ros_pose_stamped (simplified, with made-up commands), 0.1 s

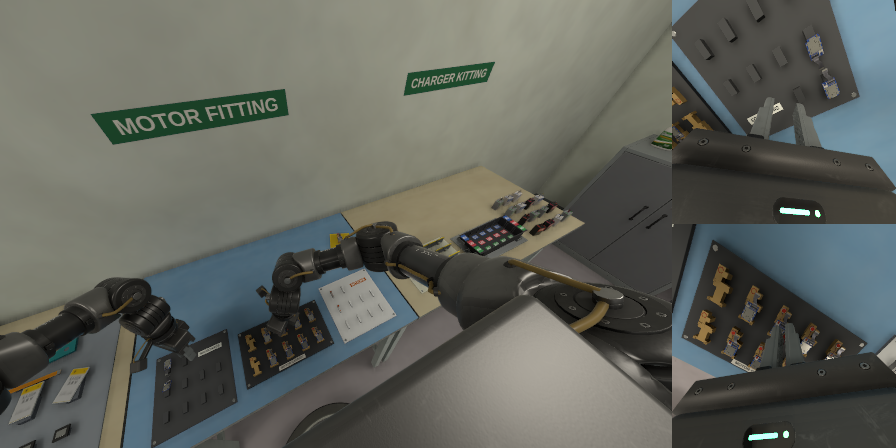R 459 -5 47, 17 16 -97, 70 -71 0, 6. L 497 277 49, -17 0 -99, 67 74 -11, 28. Base. Camera 123 -36 796, 63 -31 -71, -44 -90 0
right_pose: {position: {x: 0.4593, y: -0.0054, z: 0.0471}, orientation: {x: -0.919, y: -0.376, z: -0.108, w: 0.042}}
right_gripper: {position: 0.0060}
left_pose: {position: {x: 0.4965, y: 0.2768, z: 0.0494}, orientation: {x: -0.361, y: -0.929, z: 0.030, w: 0.078}}
left_gripper: {position: 0.0279}
base: {forward: 0.0000, left: 0.0000, turn_left: 0.000}

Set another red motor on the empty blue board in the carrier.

right_pose: {position: {x: 0.4736, y: 0.0323, z: 0.0450}, orientation: {x: -0.916, y: -0.383, z: -0.110, w: 0.045}}
left_pose: {position: {x: 0.5040, y: 0.3135, z: 0.0457}, orientation: {x: -0.171, y: -0.978, z: 0.020, w: 0.120}}
